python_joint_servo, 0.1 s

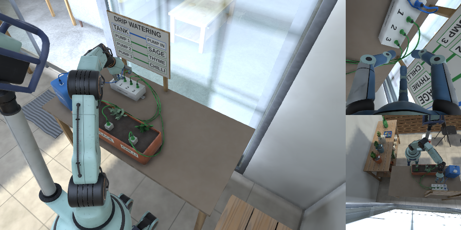R joints -39 28 78 -35 43 56, 559 361 993, 52 4 -85, 85 3 52, 40, tips 0 -28 147, 25 14 147, -24 14 146. Torso joints 192. Base. Camera -136 -432 1855, 53 35 -77, 55 -83 0
arm.servo_j([-0.688, 0.489, 1.363, -0.611, 0.754, 0.983])
arm.gripper.move(0.040)
arm.move_thumb(0.000, -0.028, 0.147)
arm.move_index(0.025, 0.014, 0.147)
arm.move_middle(-0.024, 0.014, 0.146)
torso.move(0.192)
base.move(0.000, 0.000, 0.000)

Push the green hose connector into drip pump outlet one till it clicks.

arm.servo_j([-0.609, 0.408, 1.405, -0.578, 0.776, 0.958])
arm.gripper.move(0.041)
arm.move_thumb(0.000, -0.028, 0.146)
arm.move_index(0.025, 0.014, 0.146)
arm.move_middle(-0.025, 0.014, 0.146)
